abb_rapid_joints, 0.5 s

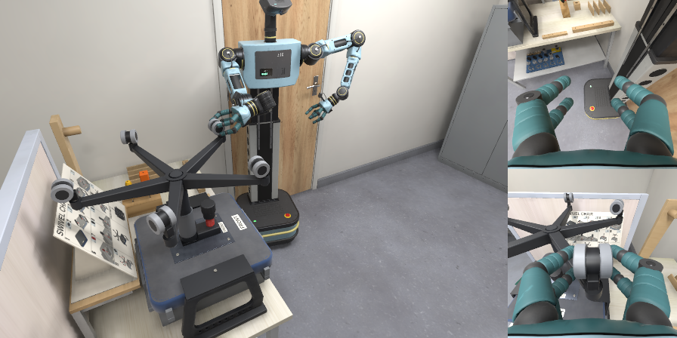R joints 45 -7 -6 70 108 88 -27, 636 -360 1202, 30 -92 -27, -95 -32 1, 41, tips 18 -28 130, 19 29 131, -19 29 131, -19 -28 130. L joints 34 110 -100 134 145 -37 -44, 147 230 993, -5 -80 -60, -100 7 0, 59, tips 19 38 131, 19 -37 131, -19 -37 131, -19 37 131. Torso joints 844. Base. Camera 1653 -439 1635, -83 18 -52, 22 98 -2
T_ROB_R: MoveAbsJ [44.8,-6.6,-5.7,69.8,107.6,87.9,-27.0], vmax, fine, tool0;
T_ROB_R: g_MoveTo 40.6;
T_ROB_R: Set_thumb [18.2,-27.8,129.9];
T_ROB_R: Set_index [18.6,29.0,130.6];
T_ROB_R: Set_middle [-18.6,29.1,130.6];
T_ROB_R: Set_ring [-18.6,-27.7,130.4];
T_ROB_L: MoveAbsJ [34.3,110.0,-99.7,133.9,144.9,-37.3,-44.4], vmax, fine, tool0;
T_ROB_L: g_MoveTo 59.3;
T_ROB_L: Set_thumb [18.7,38.0,131.1];
T_ROB_L: Set_index [18.6,-37.5,130.8];
T_ROB_L: Set_middle [-18.6,-37.4,130.8];
T_ROB_L: Set_ring [-18.6,37.5,130.5];
Set_torso [844.0];
Set_base [0.0,0.0,0.0];

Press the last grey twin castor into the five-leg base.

T_ROB_R: MoveAbsJ [46.3,-6.8,-5.2,69.4,107.9,88.3,-28.6], vmax, fine, tool0;
T_ROB_R: g_MoveTo 25.6;
T_ROB_R: Set_thumb [18.3,-0.7,119.8];
T_ROB_R: Set_index [18.6,-12.8,110.0];
T_ROB_R: Set_middle [-18.6,-12.5,110.1];
T_ROB_R: Set_ring [-18.6,12.4,111.4];
T_ROB_L: MoveAbsJ [34.3,110.0,-99.9,133.8,145.0,-37.3,-44.8], vmax, fine, tool0;
T_ROB_L: g_MoveTo 60.1;
T_ROB_L: Set_thumb [18.7,38.2,131.1];
T_ROB_L: Set_index [18.6,-38.5,130.7];
T_ROB_L: Set_middle [-18.6,-37.7,130.8];
T_ROB_L: Set_ring [-18.6,37.8,130.5];
Set_base [-0.2,0.0,0.0];
